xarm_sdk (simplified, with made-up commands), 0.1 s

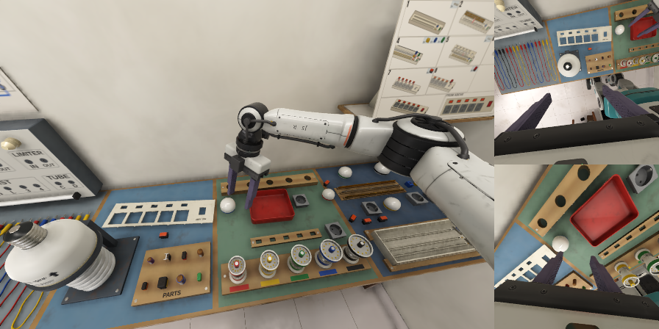R 473 -17 109, -16 17 -97, -76 -65 1, 68. L 268 350 450, 0 0 -100, 0 -100 0, 128. Base. Head -6 43. Camera 152 -9 550, 73 -7 -68, -10 -99 0
right.set_servo_cartesian([473.2, -16.8, 109.4, 179.4, 13.5, -49.8])
right.set_gripper_position(449)
left.set_servo_cartesian([267.7, 349.8, 449.9, -179.9, -0.1, 0.1])
left.set_gripper_position(850)
base.move(0.0, 0.0, 0.0)
head.move(-5.8, 43.0)

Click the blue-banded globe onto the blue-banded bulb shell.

right.set_servo_cartesian([499.6, 19.5, 84.2, 180.0, 16.7, -43.1])
left.set_servo_cartesian([267.5, 350.4, 449.8, -180.0, 0.0, 0.1])
base.move(-0.1, 0.0, 0.0)
